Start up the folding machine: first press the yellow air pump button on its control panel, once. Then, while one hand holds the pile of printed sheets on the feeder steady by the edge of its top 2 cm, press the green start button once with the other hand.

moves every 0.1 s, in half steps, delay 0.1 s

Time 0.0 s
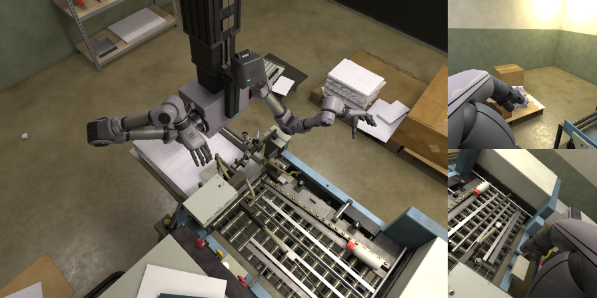C556 R470766427500600500570500429096t515488623i526605624m505606625r484606622l460602603e375742433 L661800477544574450415515449096t515512623i526395624m505394625r484394622l460398603e584838516

hold
Lt507496501i500497499m500499500
Lt537474501i501491496m500491499r500496499
Lt557443487i503475486m500478495r499486495l499495497
Lt549419467i504468477m500461483r497472485l498490493
Lt509413453i503471476m500465479r497470480l496483486
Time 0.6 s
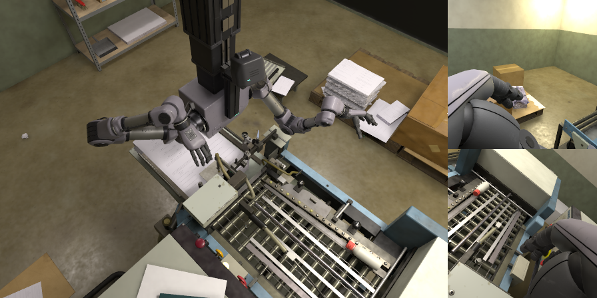C556 R470766427500600500570500429096t515488623i526605624m505606625r484606622l460602603e375742433 L661800477544574450415515449081t565474619i528378617m505377622r483384619l460395601e584838516

Lt485440464i502485485l496484484
Li500496496m500492492r499491492l498493493
Lt491493497i500499499m500499500
Lt494503507i499507507m500525518r501512510l500499499
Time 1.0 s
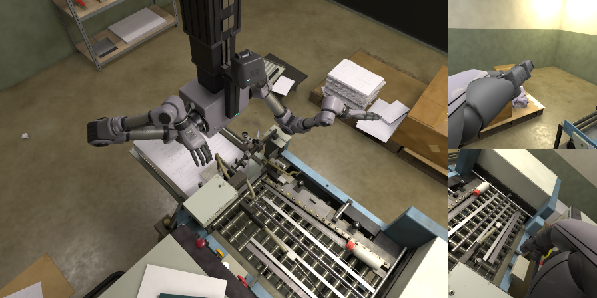C556 R470766427500600500570500429096t515488623i526605624m505606625r484606622l460602603e375742433 L662800477544574450415515449032t562400576i530360601m505347603r480358600l456381589e584838516

Lt490511514i498518514m500583518r506560521l506525514
Lt482516516i497524517m500607477r509598491l514567507
Lt478515511i498515510m500577440r507585449l516580472
Lt483509504i499510505r502541440l510551450
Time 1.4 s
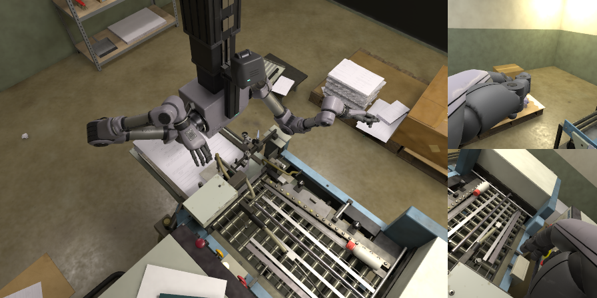C556 R470766427500600500570500429096t515488623i526605624m505606625r484606622l460602603e375742433 L661800477544574450415515449000t547412591i528380616m505449604r488443609l467432603e584838516

Lt492506501i499508504
Lt497505502m500500494
Lt498504503m500500498l500500496
Lt498502501l500500499 B500501498
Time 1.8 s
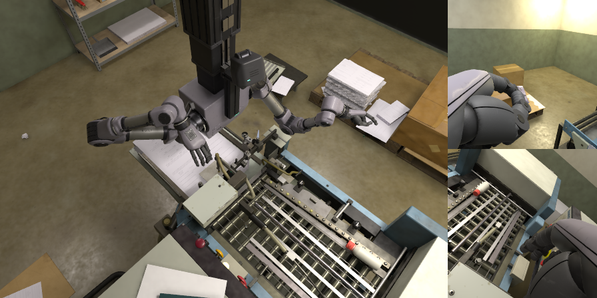C556 R470766427500600500570500429096t515488623i526605624m505606625r484606622l460602603e375742433 L661800477544574450415515449000t534421594i527389621m505460565r489463559l473464555e584838516

B498503493
Lt500500499 B496505487
B495508480
B494511473
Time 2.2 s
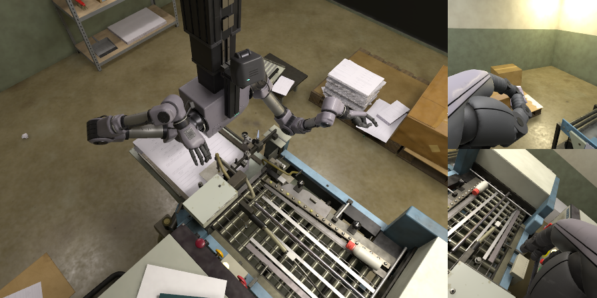C556 R468766429500600500568500427096t515488623i526605624m505606625r484606622l460602603e373742439 L661800474543574448414516451000t533422595i526390622m505460564r489463559l473464555e585838514

B492513465
B490515460
B488518454
B488521449
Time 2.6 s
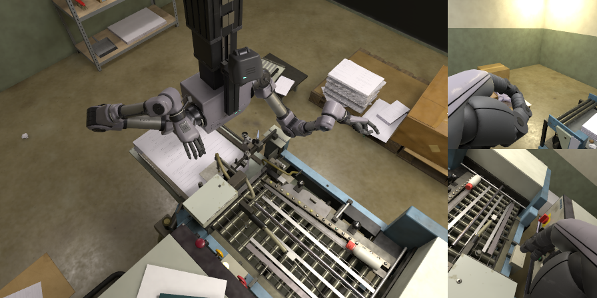C556 R462766438500600500560500420096t515488623i526605624m505606625r484606622l460602603e368742461 L658800461537574444409515461000t533422595i526390622m505460564r489463559l473464555e588838510

B487523444
B486524439
B485526434
B484528430
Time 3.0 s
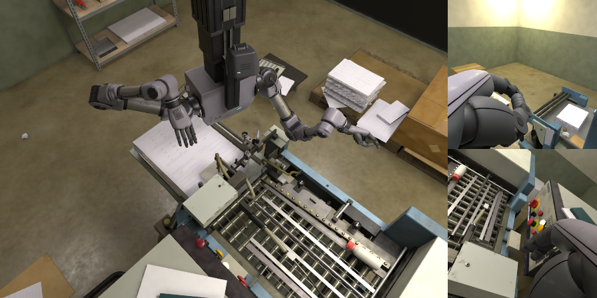C556 R454766455500600500545500411096t515488623i526605624m505606625r484606622l460602603e366742495 L652800443526575439404516478000t533422595i526390622m505460564r489463559l473464555e591838502

B483529426
B482530424
B482532422
B482534418
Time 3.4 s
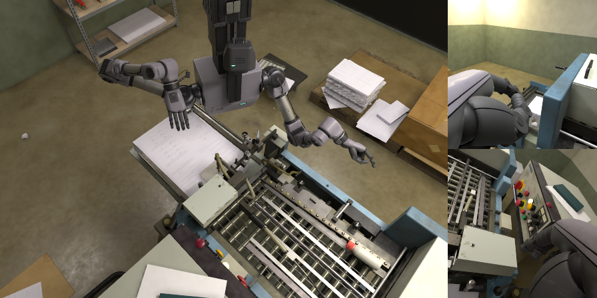C556 R448766478500600500524500403096t515488623i526605624m505606625r484606622l460602603e372742537 L638800421512575434401516500000t533422595i526390622m505460564r489463559l473464555e593838493

B482534416
B481533416
B481534415
B481534416
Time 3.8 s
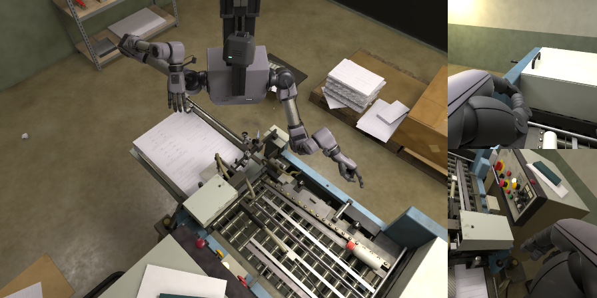C556 R449766504500600500498500400096t515488623i526605624m505606625r484606622l460602603e390742581 L618800401495575434404516525000t533422595i526390622m505460564r489463559l473464555e592838482

B481533418
B481533418
B482532419
B483531422
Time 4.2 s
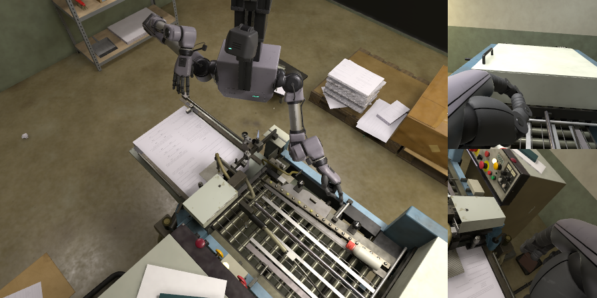C556 R456766529500600500473500404096t515488623i526605624m505606625r484606622l460602603e418742618 L594800387478575437414516548000t533422595i526390622m505460564r489463559l473464555e589838472

B483530426
B483529428
B484527434
B486525437
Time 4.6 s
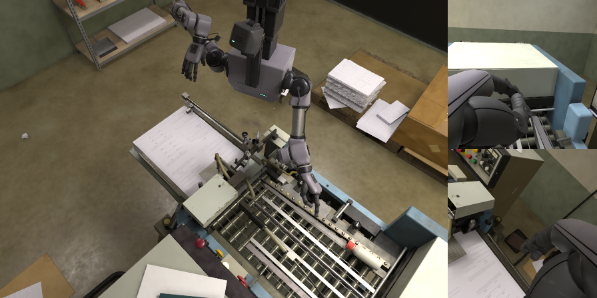C556 R467766549500600500452500412096t515488623i526605624m505606625r484606622l460602603e449742643 L570800380465575443427516566000t533422595i526390622m505460564r489463559l473464555e584838464

B487523442
B488520448
B489518453
B490516458
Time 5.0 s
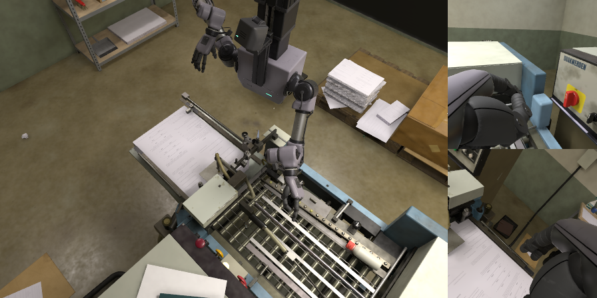C556 R478766562500600500438500421096t515488623i526605624m505606625r484606622l460602603e475742658 L551800378456575450439516578000t533422595i526390622m505460564r489463559l473464555e579838458

B491514464
B493512471
B494509478
B496506484
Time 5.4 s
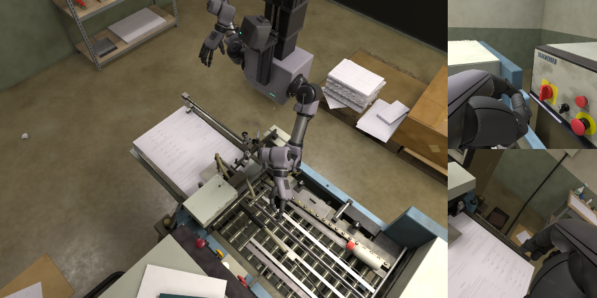C556 R486766569500600500430500428096t515488623i526605624m505606625r484606622l460602603e491742664 L539800378451574455447516584000t533422595i526390622m505460564r489463559l473464555e576838456

B498503491
hold
hold
hold
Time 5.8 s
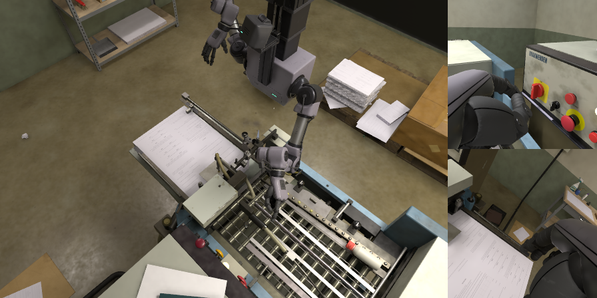C556 R488766570500600500429500430096t515488623i526605624m505606625r484606622l460602603e494742665 L537800378449574456449516585000t533422595i526390622m505460564r489463559l473464555e576838455

hold
R478502491501506494500t500502501i500498501m500497500r500497500l500498501 L497504496497506496500
R451508482499514488500t500506501i499494501m500494500r501494500l501496502 L493510492493512492500
R430518474499520484500t500509501i499491501m500491500r501491500l501494503 L489514486489516490500
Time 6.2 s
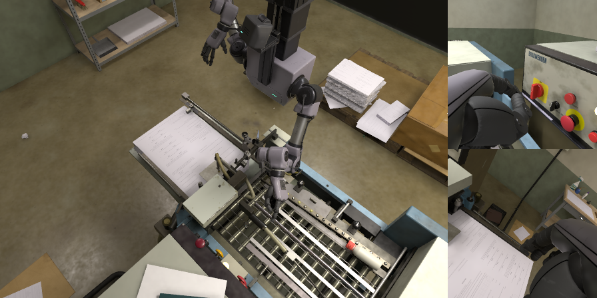C556 R485766569503600500426503432096t515489623i526604625m505605625r484604622l461601604e488741662 L537801378450575457452518586000t533422595i526390622m505460564r489463559l473464555e578838456

R421528469498526481500t500510501i499490500m500490500r501490500l501494503 L488518485488520487500
R419542466497530483500t500510500i499491500m500489500r501490500l501494503 L490518484487520487500
R421552465496532487500t500511500i499490500m500489500r501490500l502493503 L490518484486520488500
R425558467494534490500t500511500i499490500m500489500r501490500l502492502 L489518486488522489500
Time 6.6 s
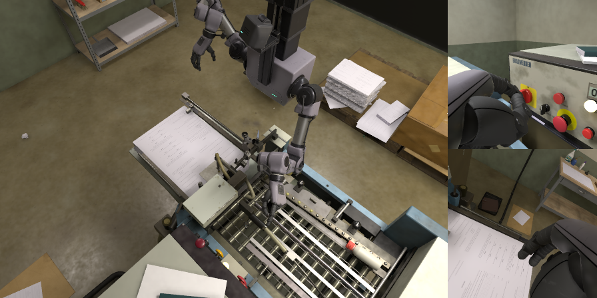C556 R468774562517598496416513448074t515502625i525591626m505591625r485592622l462593608e470745654 L534805374451576457467530590000t533422595i526390622m505460564r489463559l473464555e584840457

R430562467492534494500t500505500i500497500m500498500r501494500l502492501 L489518486488522487500
R434566467491532495500t501520498i499491499m500495499r500496500l501494500 L490518484487522487500
R437570470491534495500t500501500i500498500m500498500l500499500 L490520484486522488500
R438574473490534493500t500504500i500497500m500497500r500498500l500499500e452572471 L489520486486522488500
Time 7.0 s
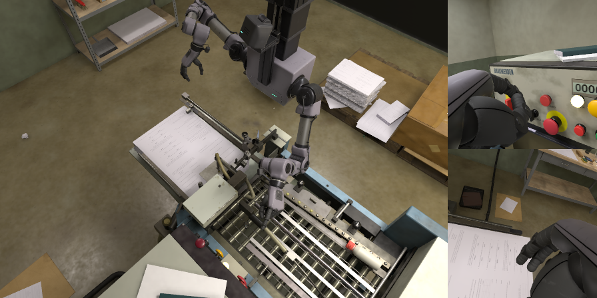C556 R454787554522597486406516469050t516518624i524581625m505584625r486583622l464583609e459756648 L532809371452577458486541590000t533422595i526390622m505460564r489463559l473464555e591841456

R439574474490534493500t499493500i500502500r500499500l500499500e463578475 L489520486486520488500
R440574476489534495500e482538486 L489518486486520488500
R440576481489534495500e489532490 L489520486486522488500
R442574482489532495500e489556490 L491522487486520488500
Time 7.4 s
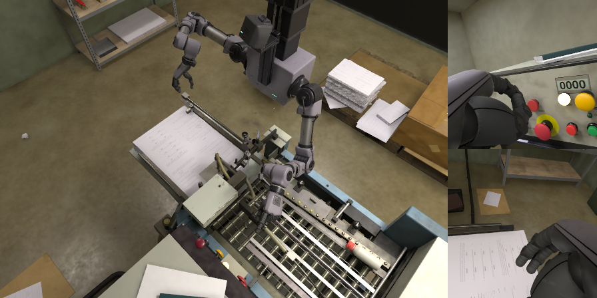C556 R440804549523594473403521492055t515513624i524582625m505582625r486582622l464583609e453768644 L529813368452577457504551586000t533422595i526390622m505460564r489463559l473464555e597841456

R444574483488532494500e489574486 L490520488486520488500
R443576484487532495500e497580487 L490522488486520488500
R446574486487532495500 L492524489485520490500
R448576487485534495500 L493522487485522490500
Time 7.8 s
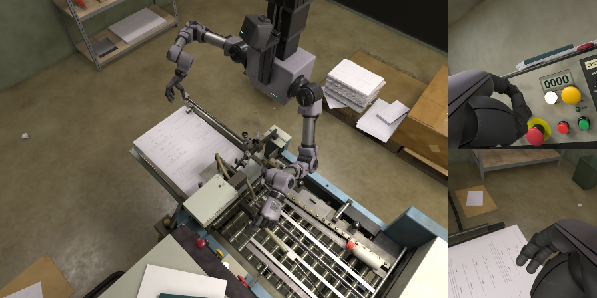C556 R428820544520589459404527512055t515512624i524582625m505582625r486582622l464583609e451785641 L527818365453576456522559578000t533422595i526390622m505460564r489463559l473464555e601841456

R451576491485532495500 L493522487485520490500
R450578493484532496500 L493526487483520489500
R450574493486532497500 L492524489482520491500
R451574491486532497500 L494524490482520491500
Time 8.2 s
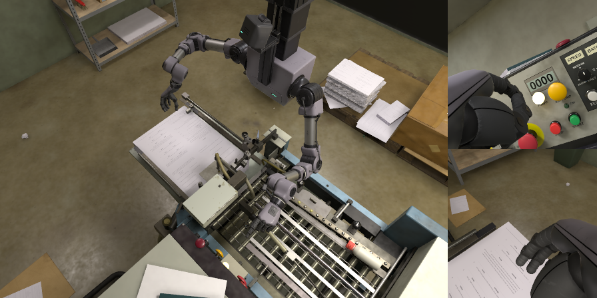C556 R417836542512583445411533531055t515512624i524582625m505582625r486582622l464583609e454801638 L525823362452575454538565565000t533422595i526390622m505460564r489463559l473464555e605840456

R455570491486530497500 L494524490485518490500
R465558494487526498500 L495522493487514491500
R475544496490520497500 L496516494489510495500
R487522498 L499506497494506499500
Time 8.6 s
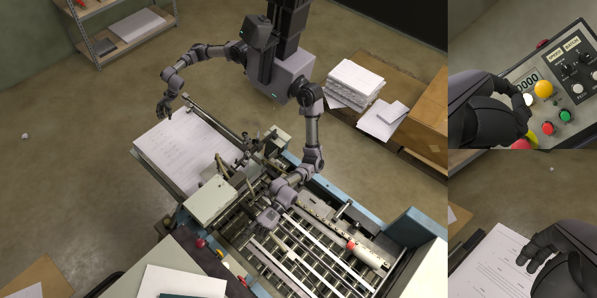C556 R408850540502576436420540544055t515512624i524582625m505582625r486582622l464583609e459814634 L524828360451573451550569552000t533422595i526390622m505460564r489463559l473464555e607840455

R496506500
R497500501
hold
R496502503 L496502498
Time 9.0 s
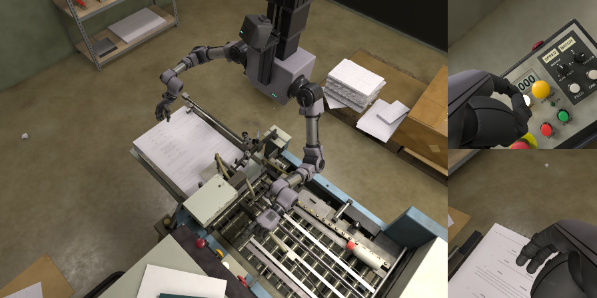C556 R407852540501576435421540546055t515512624i524582625m505582625r486582622l464583609e459814633 L524828360450572451551570550000t533422595i526390622m505460564r489463559l473464555e607839455

R480516517 L479508492
R462532535 L460512486501500498500
R446544549 L445512481
R442552553 L439514474
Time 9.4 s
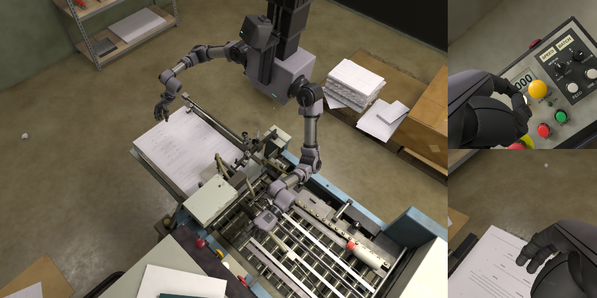C556 R401856544501576435421540546055t515512624i524582625m505582625r486582622l464583609e459811637 L518830358451572452552569550000t533422595i526390622m505460564r489463559l473464555e597840455

R445556551 L443512471
R452556545 L453508474
R461552536 L465504476
R470548528 L472502479
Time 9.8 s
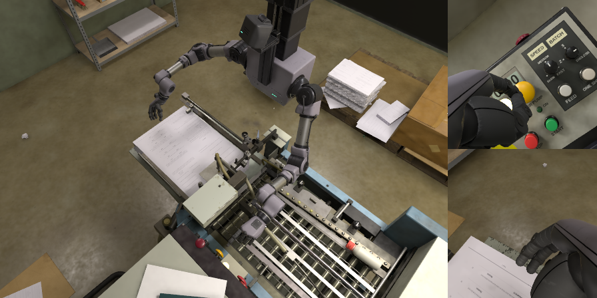C556 R390869555501576435421541546055t515512624i524582625m505582625r486582622l464583609e461813637 L507833352451572452552569551000t533422595i526390622m505460564r489463559l473464555e583837453

R479540519 L479500480
R487534513 L479500480
R492526507 L480500481
R496520503 L484500483
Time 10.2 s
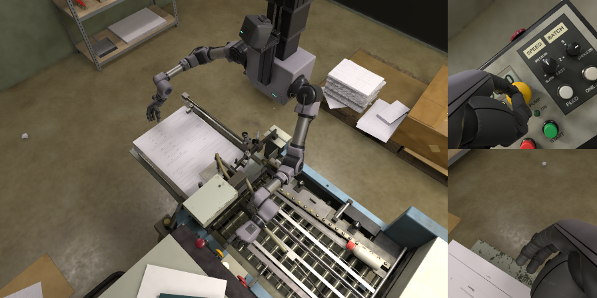C556 R386877559501576435421541546055t515512624i524582625m505582625r486582622l464583609e463818635 L502833348451572451552569550000t533422595i526390622m505460564r489463559l473464555e577834450

L489502490
L491502491
hold
hold
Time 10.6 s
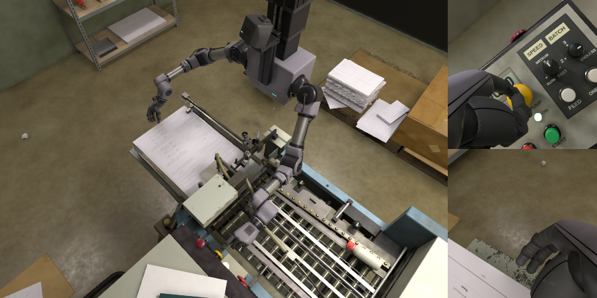C556 R386879559501576435421540546055t515512624i524582625m505582625r486582622l464583609e463819634 L501832347450571450551571549000t533422595i526395623m505460564r489463559l473464555e577833450

Li501495498
Li501494498
R496498496 Li501493497
R494496495 Li501492497
Li501491496
R495498497 Li501490496
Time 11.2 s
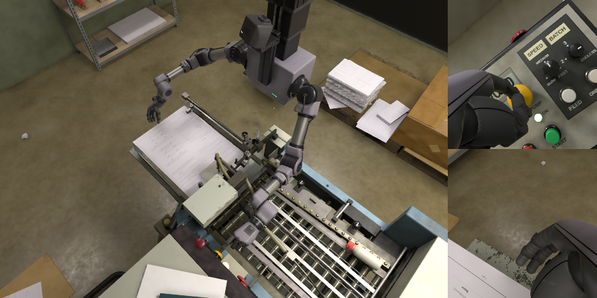C556 R385879559501576435421540546055t515512624i524582625m505582625r486582622l464583609e463819634 L501832347449570450551571549000t533422595i526394622m505460564r489463559l473464555e577833450

L493504492i501489496
hold
R496502496 L497502496
R490516493 L513504513i501490496
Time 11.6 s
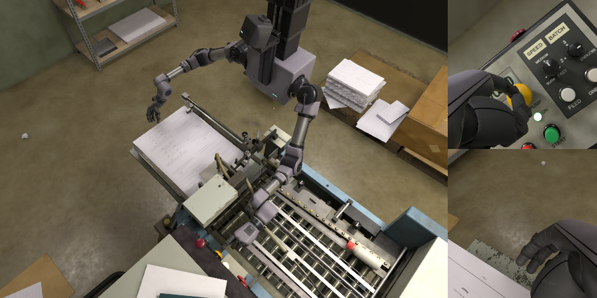C556 R385879559501576435421540546055t515512624i524582625m505582625r486582622l464583609e463819634 L501833347450571450551571549000t533422595i526392622m505460564r489463559l473464555e577834450

R487532491t500503500i500498500m500498500r500498500l501497500 L529508531
R488540492i500499500m500499500r500497500 L545524543
R493542492t500501500r500498500l500498500 L544538545i500503502
R497536492t500503500i500497500m500497500r500497500l501497500 L532548534i499506503
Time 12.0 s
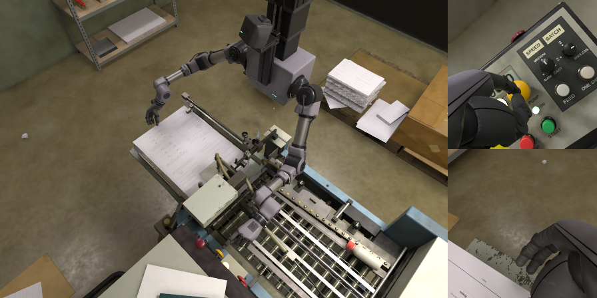C556 R382886557501576435421541546052t515514624i524581625m505581625r486580622l465580609e464826628 L508836354451572451552569550000t533422595i527383618m505460564r489463559l473464555e587841456

R500530491t500506500i499493500m500494500r500495500l501494500 L515554519i499506503
R502524492t500509500i499491500m500491500r501492500 L500560504
R504516496t500511500i499490500m500489500l501494500 L487556491
Rt500507500r500495500l501495500 L477540479
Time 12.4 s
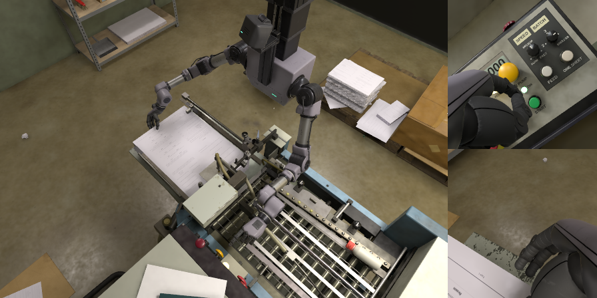C556 R383892556501576435421540546038t515520624i523573625m505573625r487574622l466574609e465829625 L510848357451572451552569550000t533422595i527389621m505460564r489463559l473464555e589843460

R500504500t500504500i500498500m500500499r500494500l501494500 L473524477
Rt500511498i500496499m500499499r501493500l501494500 L485510486
Rt501517496i499493498m500498499l501495500 L496502496
hold
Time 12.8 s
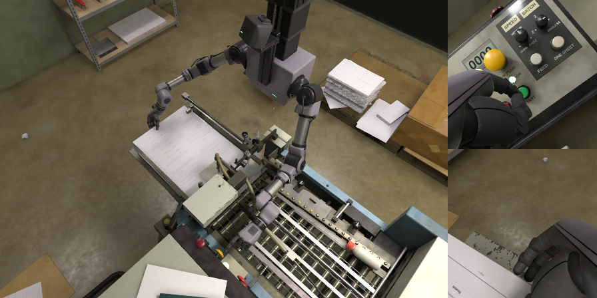C556 R383892555501575434421541545031t515522624i522567625m505569624r488566622l468567609e465829625 L506853354451572451552569550000t533422595i526389621m505460564r489463559l473464555e584841458

Rt500511498i500497499m500499500r500498499
Rt499506499i500499500l500499500
hold
hold
L492500489
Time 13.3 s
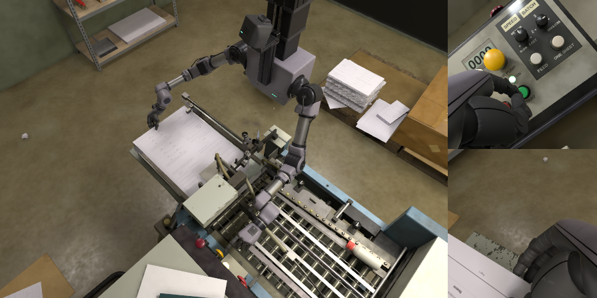C556 R383892555501575434421541545026t516526624i522566625m505567624r488564621l468564609e465829625 L506853354451572451552569550000t533422595i526389621m505460564r489463559l473464555e584841458

Ri500498500 L480500477
Rt499506499 L474498471
Rl500499500 L473498473
L477500475
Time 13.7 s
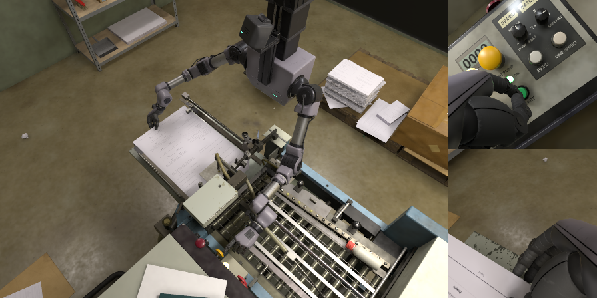C556 R383892556501575434421541546026t516525624i522566625m505567624r488564621l468564609e465829625 L501853348451572451552569550000t533422595i526389621m505460564r489463559l473464555e577836454

Rm500499501 L480500477
L481500479
Rt499507499m500499500 L484498483
Ri500498500l500499500 L489500490
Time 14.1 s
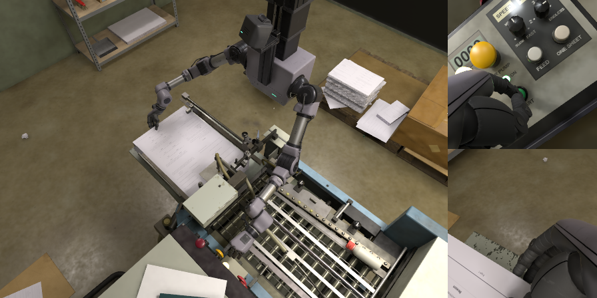C556 R383892556501575434421541546026t517526624i522566625m505567625r488564621l468563609e465829625 L497852344450572451551570550000t533422595i526392622m505460564r489463559l473464555e572832450

hold
Rm500499500
Rt499507499i500497499 Li500496498
L497502496
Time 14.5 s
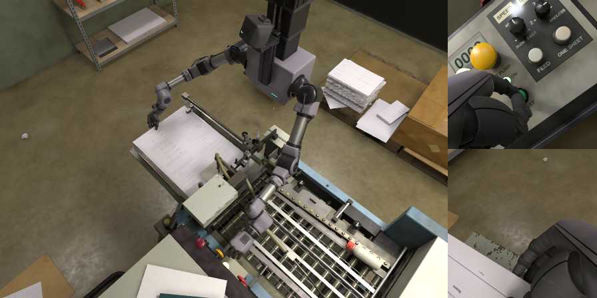C556 R383892556501575434421541546025t517526624i522566625m505566625r488564621l469563609e465829625 L497852344450571450551571549000t533422595i526393622m505460564r489463559l473464555e572831450

L508502506i501495498
Rm500499500l500499500 L523500521
L536496534
Ri500498500r500501500l500500501 L543490540i500499500
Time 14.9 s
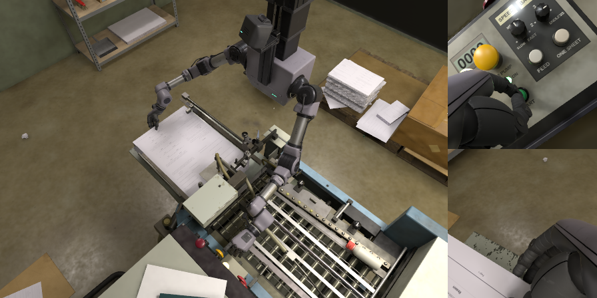C556 R383892556501575434421541546025t517526624i522565625m505566625r488564621l469562609e465829625 L501852348451572451551569550000t533422595i527388620m505460564r489463559l473464555e577837454

Rt498497501i501508502m500509501r499510503l498510502 L547484540i500501501
R503504499t498477502i502526503m500521503r498527503l494527499 L547478540i500502501
R501496503t499468500i504538499m500536501r497534501l493535494 L545474539
R500482504t499465496m500527500l495522495 L544470533
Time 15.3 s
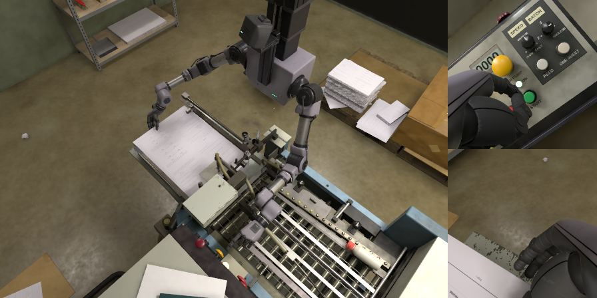C556 R383892556501576435421541546068t515506627i524591628m505588628r485589625l463588609e465829625 L511847357451572451552569551000t533422595i526390621m505460564r489463559l473464555e590843460

R497460510t500480496i502515496m500518497r498517497l497512496 L537468530502500501500
R497446514t500492498l499506497 L530466524
R503434520i500502500m500504499 L526468520
R512428522 L523472516
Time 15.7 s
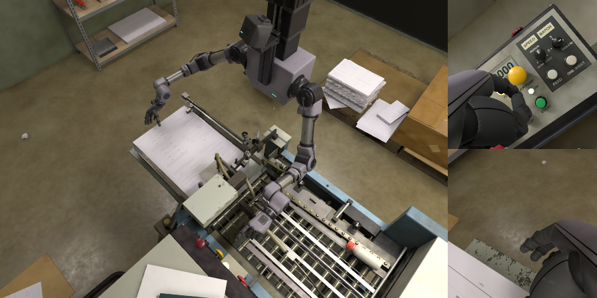C556 R383881559500576435421540546096t515487623i526606624m505606625r484606622l461600604e463821632 L518840363451572452551569551000t533422595i526390621m505460564r489463559l473464555e600844461

R518424522 L519478512
R522426522 L513482509
R520438519 L506490505
R516456513
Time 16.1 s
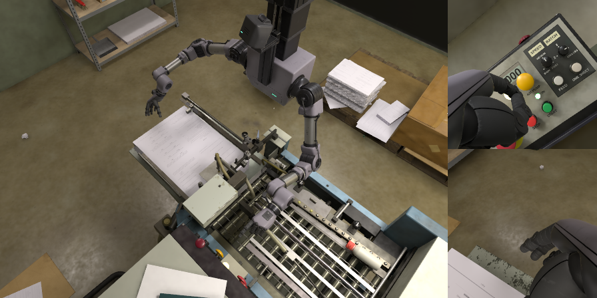C556 R387866564500576435421540546096t515488623i526606624m505607625r484606622l461601604e459802643 L521836365451572452551569551000t533422595i526390621m505460564r489463559l473464555e605844461

R511476505
hold
hold
hold
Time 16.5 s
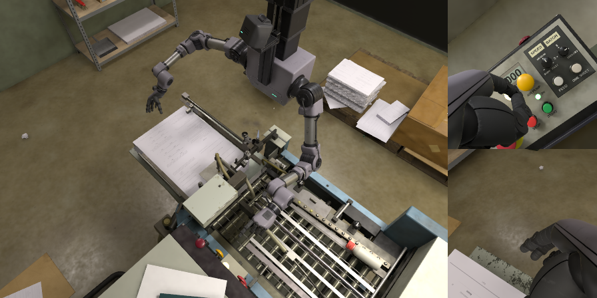C556 R388862564501576435421540546096t515488623i526606624m505607625r484606622l461601604e458795645 L521836365451572452551569551000t533422595i526390621m505460564r489463559l473464555e605844461

hold
hold
R501502503
R503502504
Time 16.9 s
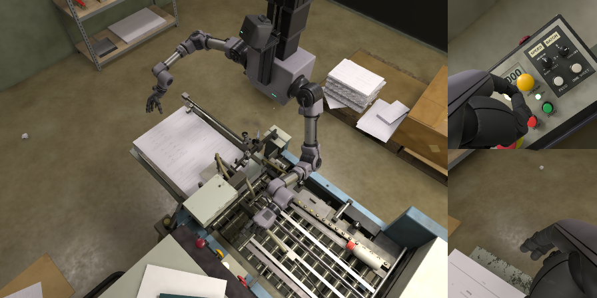C556 R388863564501576435421540546096t515488623i526606624m505607625r484606622l461601604e458795645 L521836365451572452551569551000t533422595i526390621m505460564r489463559l473464555e605844461

hold
hold
hold
hold
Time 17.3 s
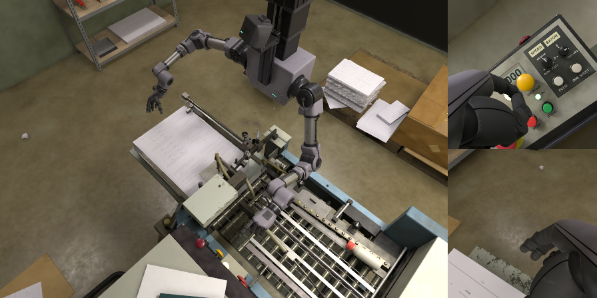C556 R389863565501576435421540546096t515488623i526606624m505607625r484606622l461601604e458795645 L521836365451572452551569551000t533422595i526390621m505460564r489463559l473464555e605844461

hold
hold
hold
hold
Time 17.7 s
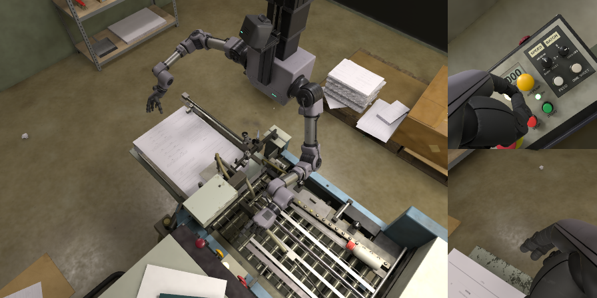C556 R389863565501576435421540546096t515488623i526606624m505607625r484606622l461601604e458795645 L521836365451572452551569551000t533422595i526390621m505460564r489463559l473464555e605844461

hold
hold
hold
hold
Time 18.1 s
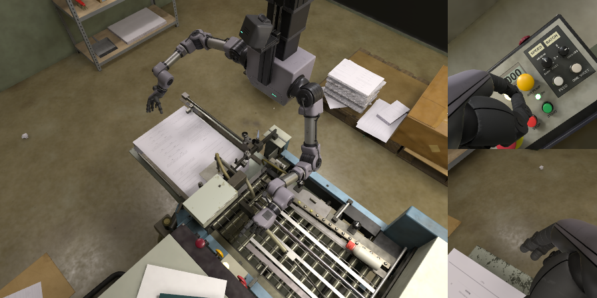C556 R389863565501576435421540546096t515488623i526606624m505607625r484606622l461601604e458795645 L521836365451572452551569551000t533422595i526390621m505460564r489463559l473464555e605844461

hold
hold
hold
hold
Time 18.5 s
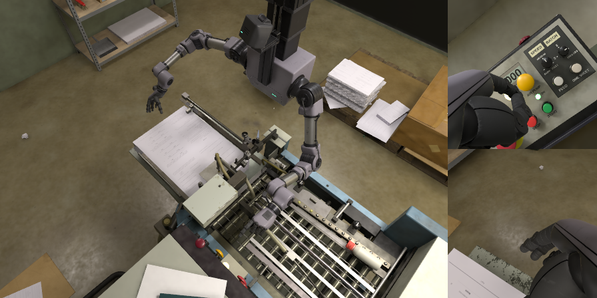C556 R389863565501576435421540546096t515488623i526606624m505607625r484606622l461601604e458795645 L521836365451572452551569551000t533422595i526390621m505460564r489463559l473464555e605844461

done
